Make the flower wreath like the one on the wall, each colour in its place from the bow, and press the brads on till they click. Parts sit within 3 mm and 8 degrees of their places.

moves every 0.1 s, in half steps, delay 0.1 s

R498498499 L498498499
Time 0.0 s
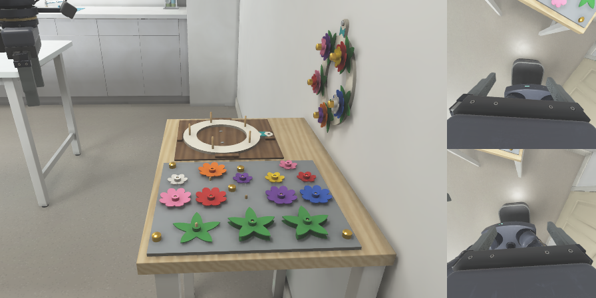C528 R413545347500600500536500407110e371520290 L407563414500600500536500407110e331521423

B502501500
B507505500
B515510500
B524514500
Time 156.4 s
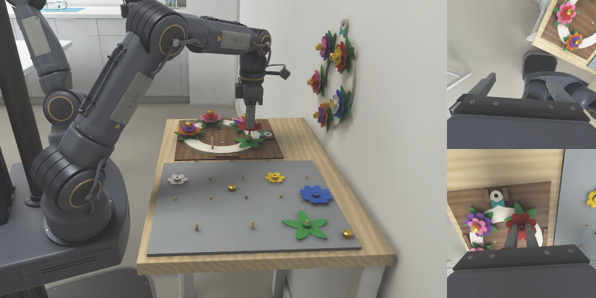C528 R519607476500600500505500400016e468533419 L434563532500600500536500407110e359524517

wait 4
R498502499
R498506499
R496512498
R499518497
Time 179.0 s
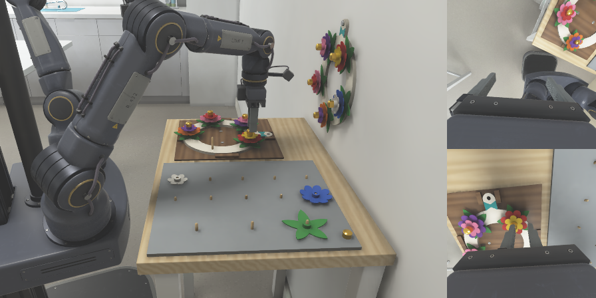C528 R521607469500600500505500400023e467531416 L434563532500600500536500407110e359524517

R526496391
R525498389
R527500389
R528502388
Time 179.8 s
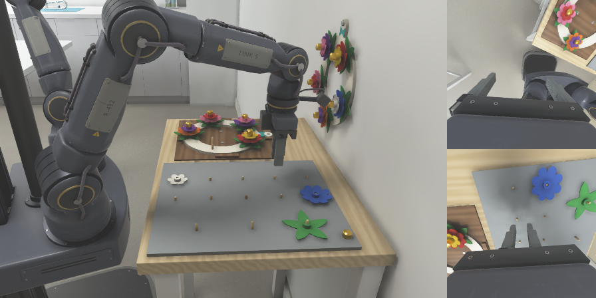C528 R532607423500600500505500400023e464527393 L434563531500600500536500407110e359524517

R526508391
R528510388
R526512391
R524514401
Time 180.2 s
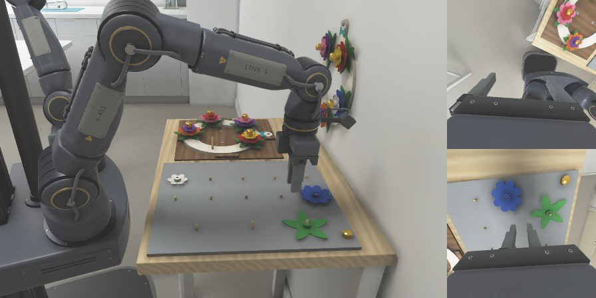C528 R538609400500600500505500400023e464528386 L434563531500600500536500407110e359524517

R519514419
R513512442
R505514469
R500514489
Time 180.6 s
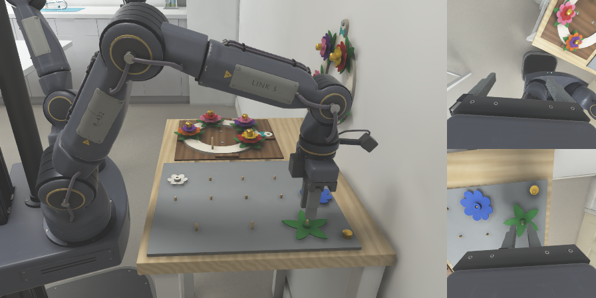C528 R542613384500600500505500400023e467531382 L434563531500600500536500407110e359524517

R498510499
hold
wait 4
R497498503
hold
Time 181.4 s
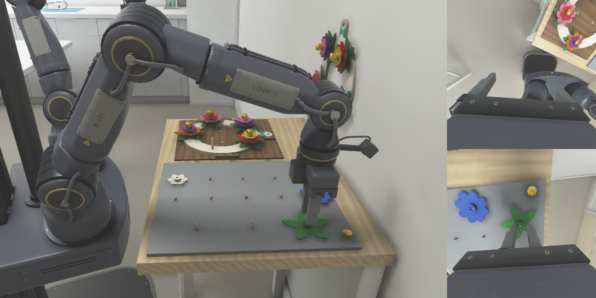C528 R542615384500600500505500400023e467531381 L434563531500600500536500407110e359524517

hold
hold
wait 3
R497510501
R497522501
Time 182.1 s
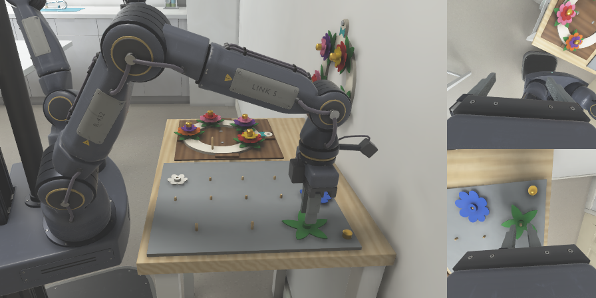C528 R542615384500600500505500400023e467531381 L434563531500600500536500407110e359524517

R497526501
R498522499
R498512499
hold
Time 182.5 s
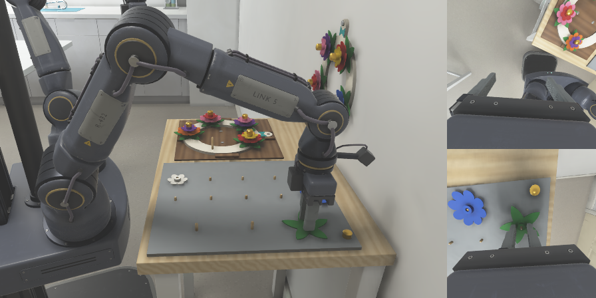C528 R542620385500600500505500400023e469532382 L434563531500600500536500407110e359524517

hold
R498498499500500500493
hold
hold
hold
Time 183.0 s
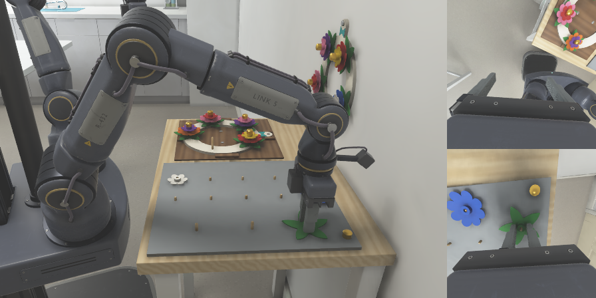C528 R542620384500600500505500400017e469532382 L434563531500600500536500407110e359524517

hold
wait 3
R497486501
R497474501
R500460500
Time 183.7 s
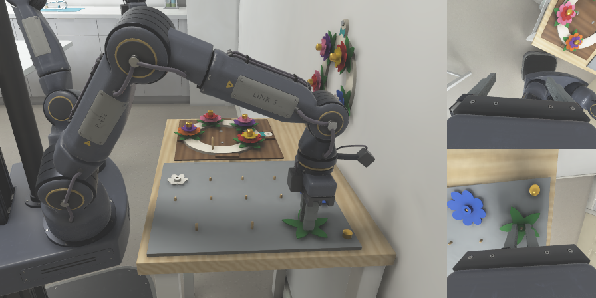C528 R541619385500600500505500400017e469532382 L434563531500600500536500407110e359524517

R497454503
R486462522
R471472546
R457480568
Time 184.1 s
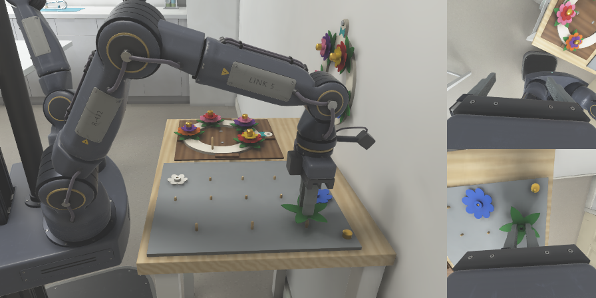C528 R540611388500600500505500400017e466530382 L434563531500600500536500407110e359524517

R447484581
R443486589
R443490589
R446492588
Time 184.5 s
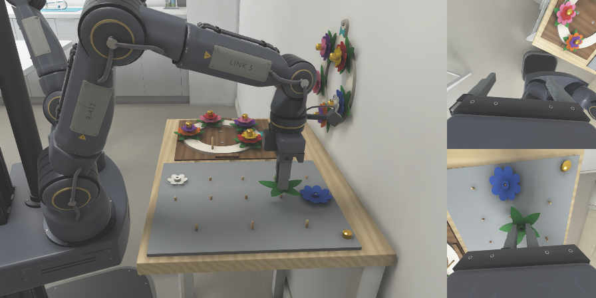C528 R529608405500600499505499400017e458526384 L434563531500600500536500407110e359524517

R446494588
R443496589
R442496586
R444496587
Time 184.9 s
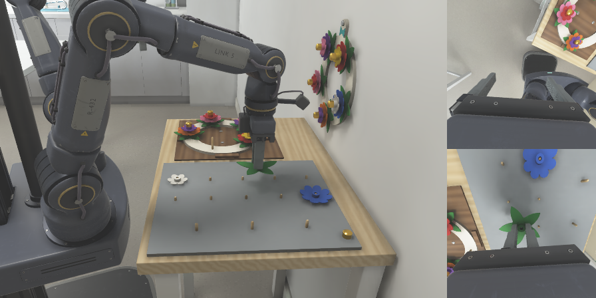C528 R518607424500600499505499400017e454523386 L434563532500600500536500407110e360524517

R444498587
R442500590
R443500589
R443500589
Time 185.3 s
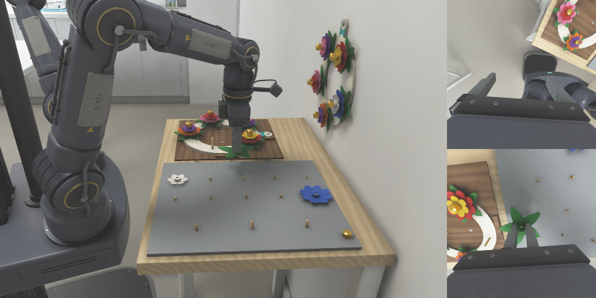C528 R507607442500600499505499400017e453522391 L434563532500600500536500407110e360524517

R444500587
R451500577
R457502566
R467502549
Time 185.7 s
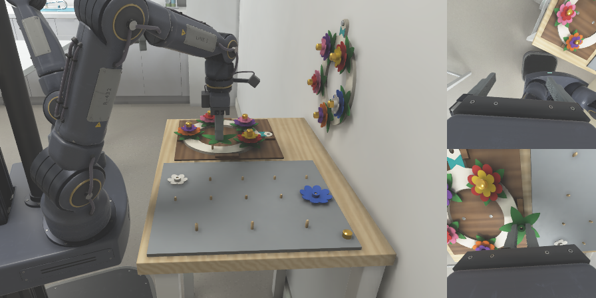C528 R496607460500600499505499400017e454522399 L434563532500600500536500407110e360524517

R479502532
R490500513
hold
hold
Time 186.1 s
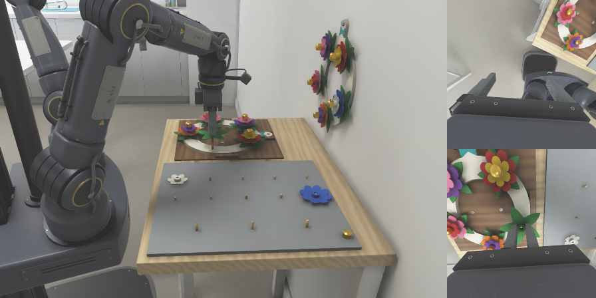C528 R493608466500600499505499400017e454523403 L434563532500600500536500407110e360524517

hold
R498498499
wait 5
R499500497
R500500496
hold
hold
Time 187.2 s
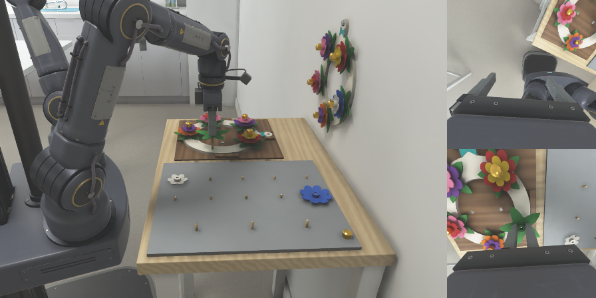C528 R493608466500600500505500400017e454522403 L434563532500600500536500407110e360524517

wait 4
R496502498
R496506498
R497512497
R499520497
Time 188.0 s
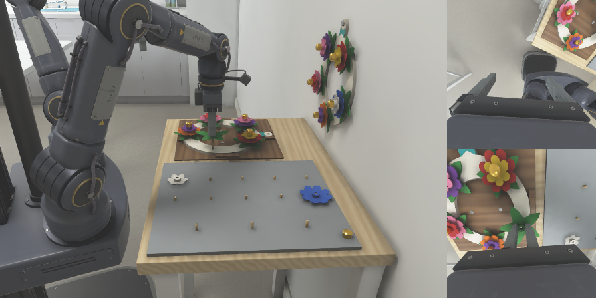C528 R493608466500600500505500400017e454523403 L434563532500600500536500407110e360524517

R499530497
R499538497
R498536499
R498528499
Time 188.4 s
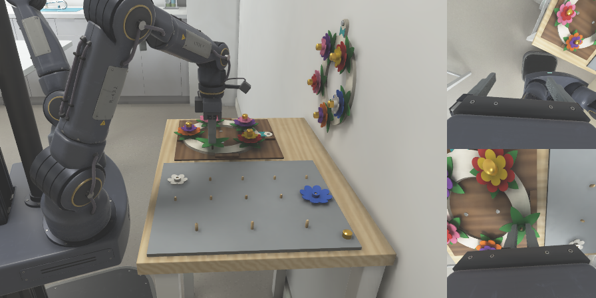C528 R493614466500600500505500400017e456523405 L434563532500600500536500407110e360524517

R498516499
R499508497503500499506
hold
R499498497500500500500
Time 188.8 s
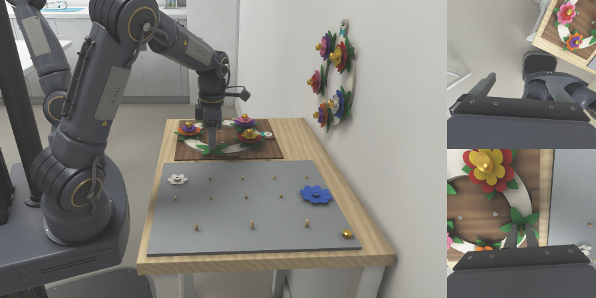C528 R493619466500600500505500400017e457524406 L434563532500600500536500407110e359524517

R498498499
hold
hold
R498484499
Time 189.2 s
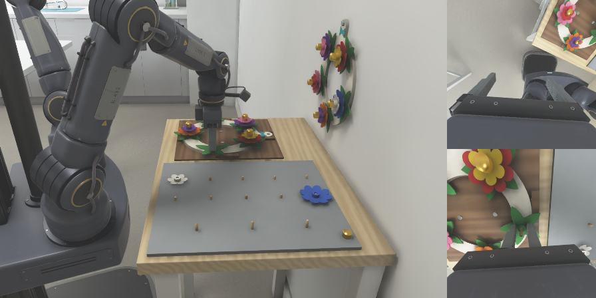C528 R493619466500600500505500400023e457524406 L434563532500600500536500407110e360524517

R498468499
R498454499
R502450495
R523460477
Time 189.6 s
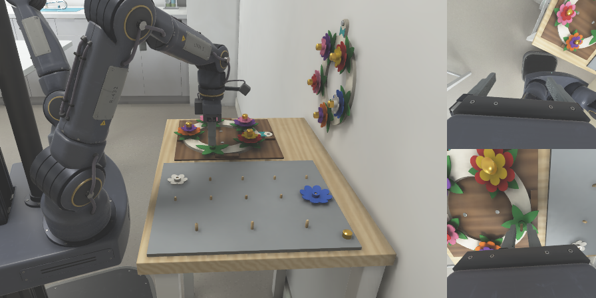C528 R492613466500600500505500400023e455523404 L434563532500600500536500407110e359524517

R546476455
R565490437
R575494428
R582496425
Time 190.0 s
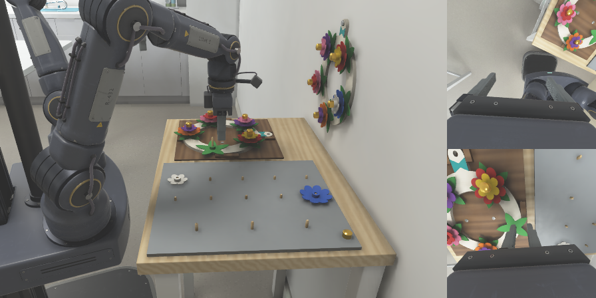C528 R501608458500600500505500400023e455523399 L434563532500600500536500407110e360524517

R582498425
R577500425
R576502427
R578504427
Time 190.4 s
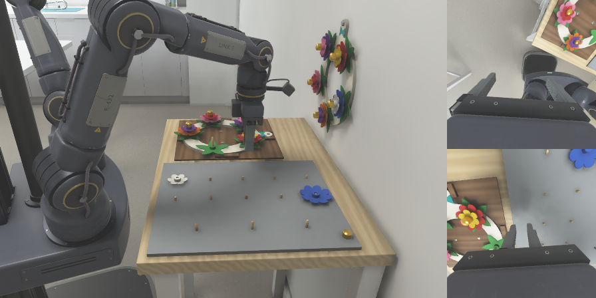C528 R518607442500600500505500400023e460525395 L434563532500600500536500407110e359524517

R581506426
R580508424
R576508427
R575510430
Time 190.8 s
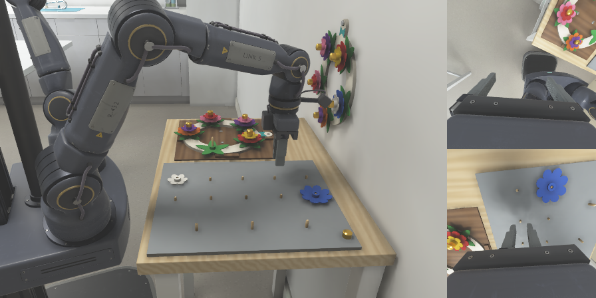C528 R535609426500600500505500400023e467529394 L434563531500600500536500407110e359524517

R570512435
R558512447
R539510461
R520512478
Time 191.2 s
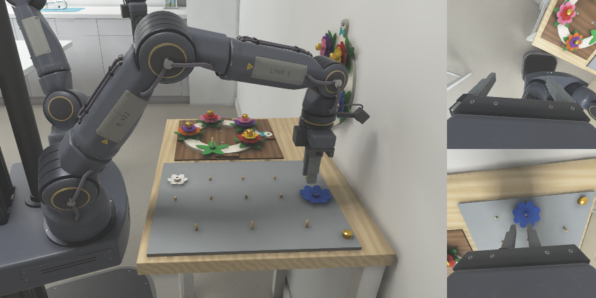C528 R550611413499600500505500400023e476536393 L434563531500600500536500407110e359524517

R506514492
hold
R498502499
hold
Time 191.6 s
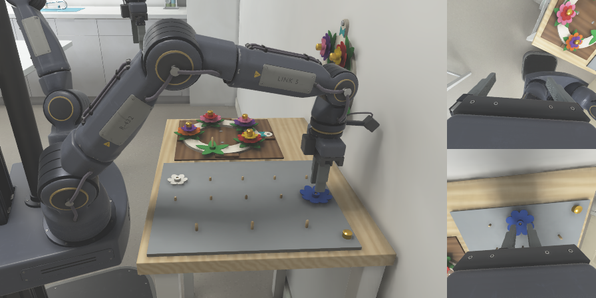C528 R552614410500600500505500400023e478538392 L434563531500600500536500407110e359524517

hold
hold
R497498501
R498498504
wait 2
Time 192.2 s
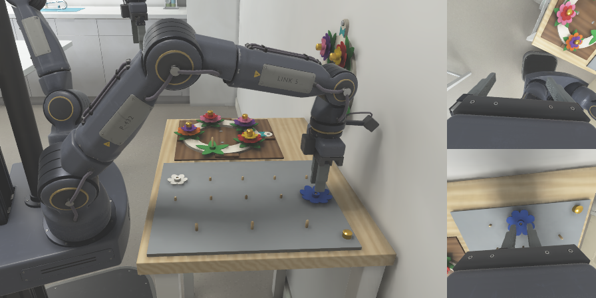C528 R553614410500600500505500400023e478538392 L434563531500600500536500407110e359524517

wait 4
R498512499
R498524499
R498530499
R498522499
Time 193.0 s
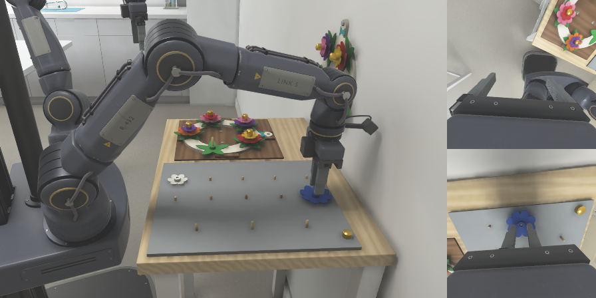C528 R552617411500600500505500400023e479538393 L434563531500600500536500407110e359524517

R498512499
hold
hold
R498500499500500500493
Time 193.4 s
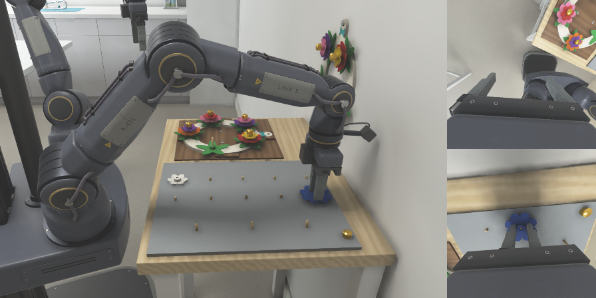C528 R552620410500600500505500400023e479539393 L434563531500600500536500407110e359524517

hold
hold
hold
hold
hold
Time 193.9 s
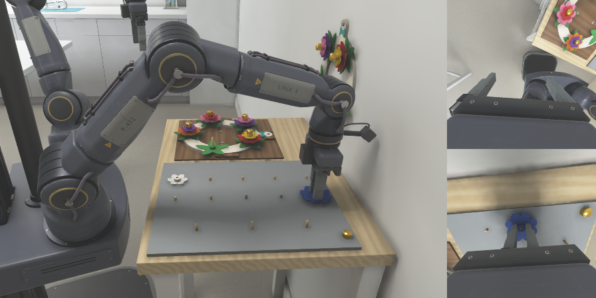C528 R552620411500600500505500400017e479539393 L434563531500600500536500407110e359524517

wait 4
R498490499
R498480499
R498470499
R495464502
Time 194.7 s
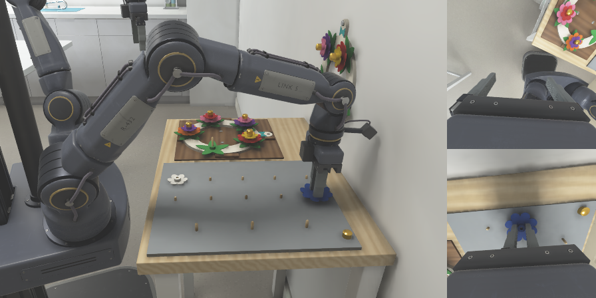C528 R552617410500600500505500400017e479538392 L434563531500600500536500407110e359524517

R483466514
R467472529
R446476548
R429478561
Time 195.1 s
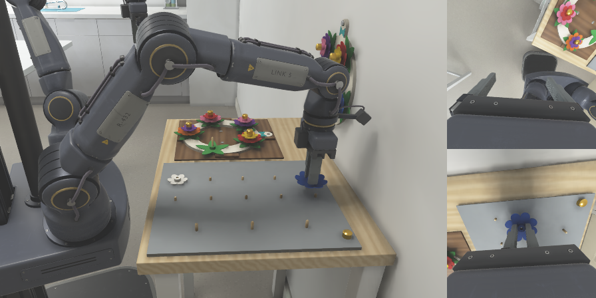C528 R548611415500600500505500400017e476535393 L434563531500600500536500407110e359524517

R422480568
R422484568
R424490567
R424492567
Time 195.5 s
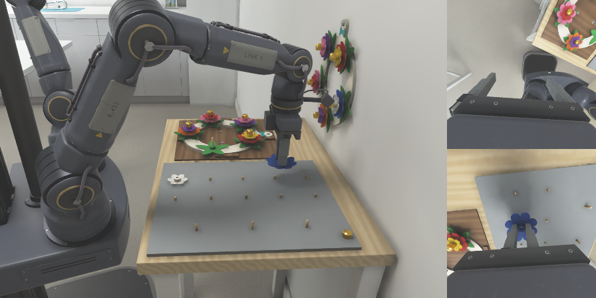C528 R532608429500600500505500400017e466529394 L434563531500600500536500407110e359524517

R422494568
R421494570
R424496569
R422496568
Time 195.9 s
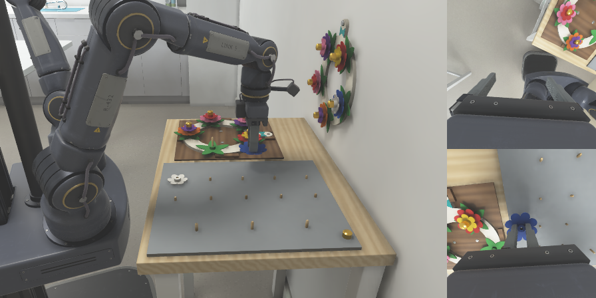C528 R517607444500600500505500400017e459525396 L434563532500600500536500407110e359524517

R422498568
R425500565
R432502560
R438502551
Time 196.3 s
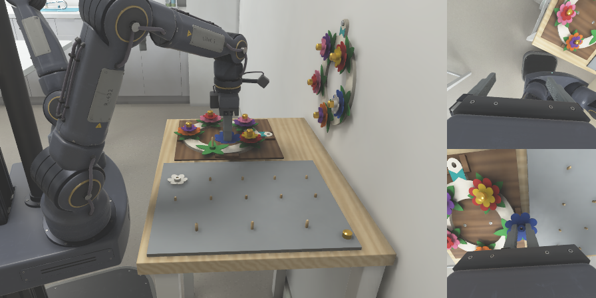C528 R501607458500600500505500400017e455523399 L434563532500600500536500407110e360524517

R455500537
R470500524
R486500511
hold
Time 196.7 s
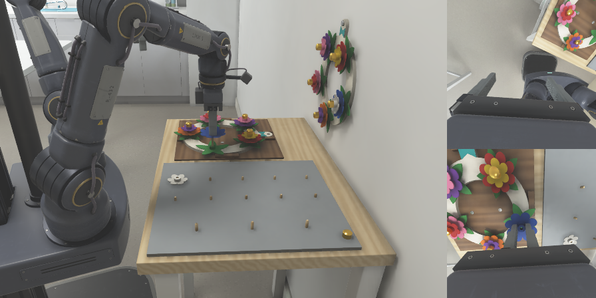C528 R493607465500600500505500400017e454522403 L434563532500600500536500407110e360524517

hold
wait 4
R500498496
hold
hold
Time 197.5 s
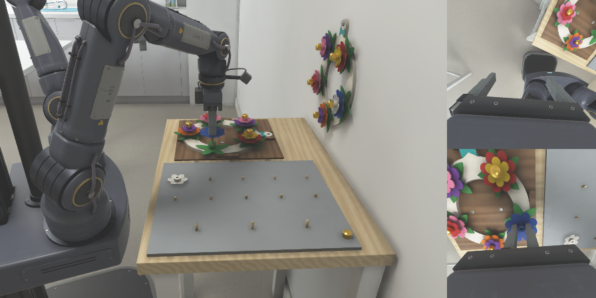C528 R493607466500600500505500400017e454522403 L434563532500600500536500407110e360524517

hold
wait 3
R496504498
R496508500
R498514499
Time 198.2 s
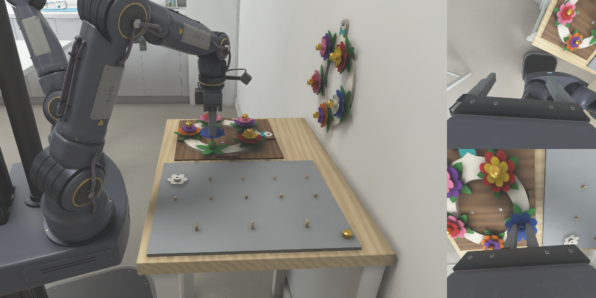C528 R493608465500600500505500400017e454522403 L434563532500600500536500407110e360524517

R498518499
R499528497
R499532497
R499526497
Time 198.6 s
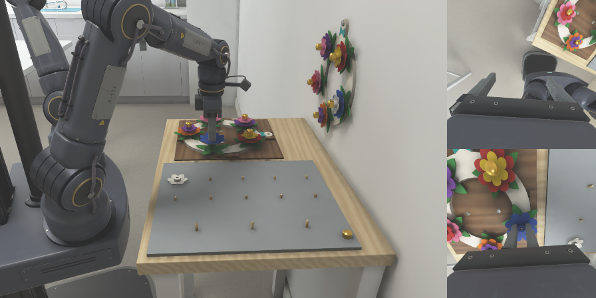C528 R493613466500600500505500400017e455523404 L434563532500600500536500407110e360524517

R498516499500500500506
hold
hold
R499498497
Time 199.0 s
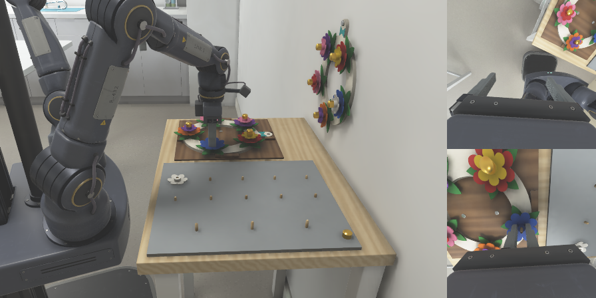C528 R493616466500600500505500400018e456523405 L434563532500600500536500407110e359524517

R499500497
hold
hold
hold
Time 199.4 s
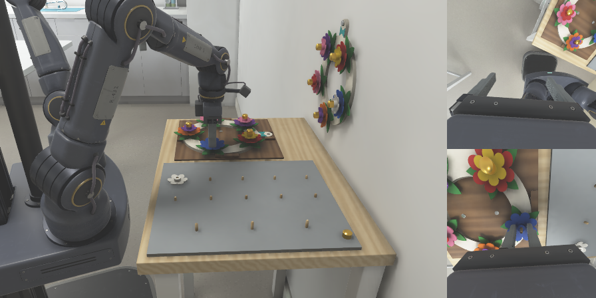C528 R493616466500600500505500400023e456523405 L434563532500600500536500407110e360524517

R498488499
R498478499
R498468499
R496464494
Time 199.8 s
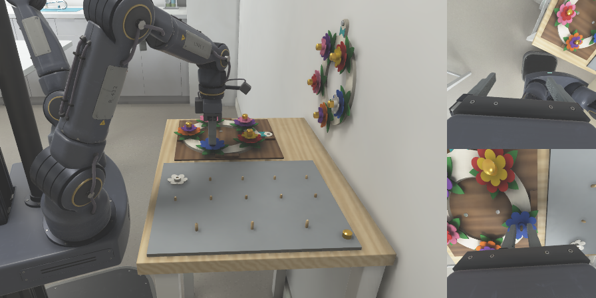C528 R493613466500600500505500400023e455523405 L434563532500600500536500407110e360524517

R488468477
R476478455
R464490429
R456496411
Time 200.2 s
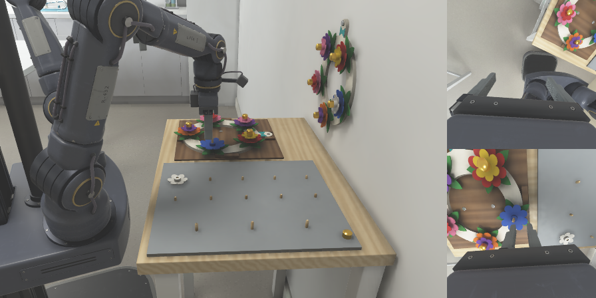C528 R489608459500600500505500400023e451521399 L434563532500600500536500407110e359524517

R452502400
R452506402
R453512405
R455514410
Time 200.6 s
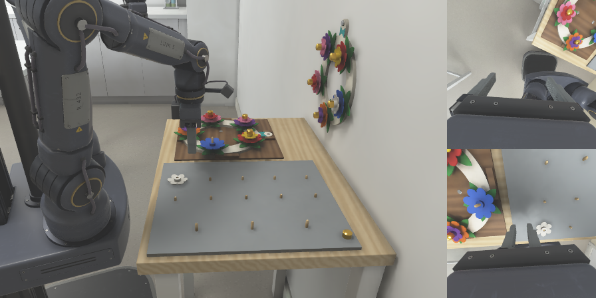C528 R479608439500600500505500400023e441520382 L434563532500600500536500407110e360524517

R464516429
R473516448
R485516474
R496516489
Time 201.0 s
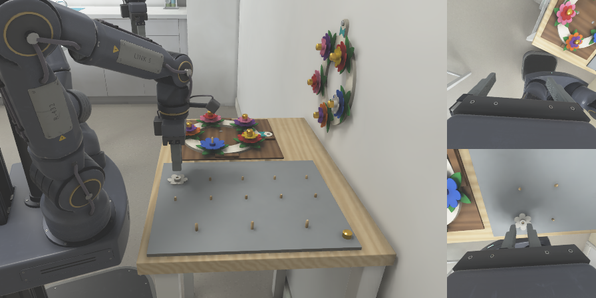C528 R472612426500600500505500400023e430521369 L434563531500600500536500407110e360524517

R501510498
hold
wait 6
R499500502
hold
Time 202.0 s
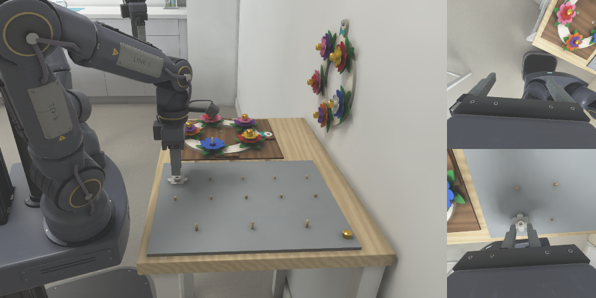C528 R473614426500600500505500400023e430521369 L434563531500600500536500407110e360524517

hold
hold
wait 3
R499516497
R499530497
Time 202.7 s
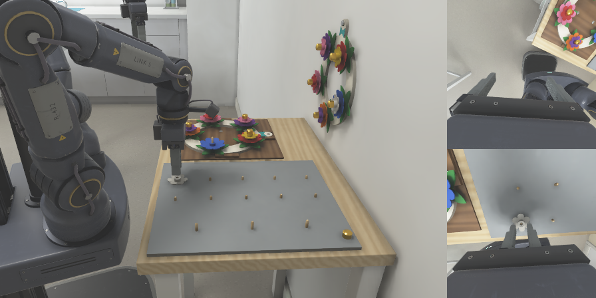C528 R473614426500600500505500400023e431521369 L434563531500600500536500407110e360524517

R500532500
R500524500
R498514499
hold
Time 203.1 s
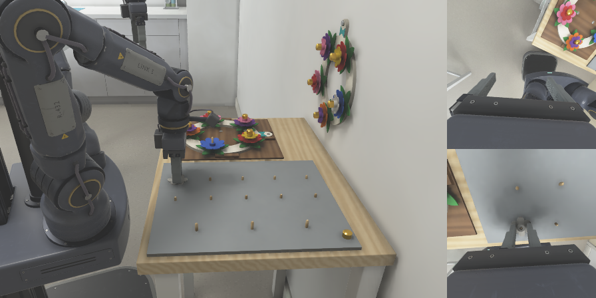C528 R473620426500600500505500400023e433521372 L434563531500600500536500407110e360524517

R498504499500500500497
R498504499500500500496
hold
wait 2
R498504499500500500497
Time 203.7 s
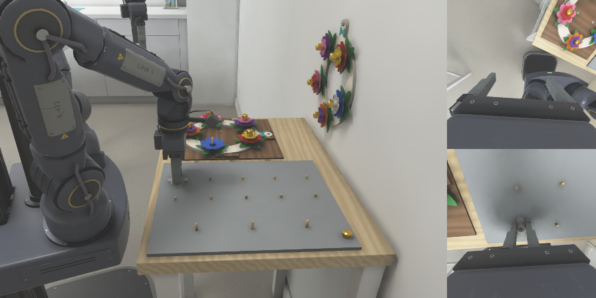C528 R473620426500600500505500400019e433521372 L434563531500600500536500407110e360524517

hold
R501504498500500500497
hold
hold
R501504498500500500496
R501504498500500500508
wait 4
